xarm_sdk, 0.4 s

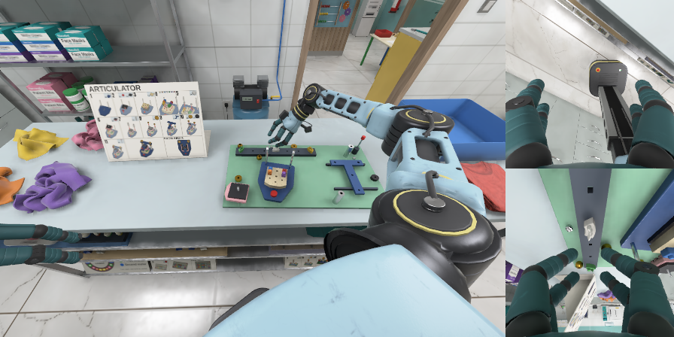R 543 -428 91, 30 47 -83, -83 56 1, 28, tips 18 -23 132, 19 22 131, -19 22 131, -19 -22 131. L 350 216 275, 0 0 -100, 0 -100 0, 112, tips 19 66 131, 19 -66 131, -19 -66 131, -19 66 131. Base. Head -33 50. Camera 118 -44 574, 54 -35 -76, -55 -84 0
right.set_servo_cartesian([542.5, -427.9, 90.6, 179.3, 34.0, -124.2])
right.set_gripper_position(215)
right.move_thumb(18.2, -22.5, 131.6)
right.move_index(18.6, 21.9, 131.4)
right.move_middle(-18.6, 22.2, 131.3)
right.move_ring(-18.6, -22.4, 131.1)
left.set_servo_cartesian([350.2, 215.8, 274.9, 180.0, 0.1, 0.1])
left.set_gripper_position(850)
left.move_thumb(18.6, 66.1, 131.0)
left.move_index(18.6, -66.1, 131.0)
left.move_middle(-18.6, -66.1, 131.0)
left.move_ring(-18.6, 66.1, 131.0)
base.move(0.0, 0.0, 0.0)
head.move(-33.2, 49.7)

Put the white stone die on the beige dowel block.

right.set_servo_cartesian([541.5, -428.4, 75.9, 179.9, 33.9, -124.1])
right.move_middle(-18.6, 22.7, 131.3)
right.move_ring(-18.6, -22.0, 131.0)
left.set_servo_cartesian([349.8, 216.0, 275.0, 179.9, 0.1, 0.1])
base.move(0.0, 0.1, 0.0)
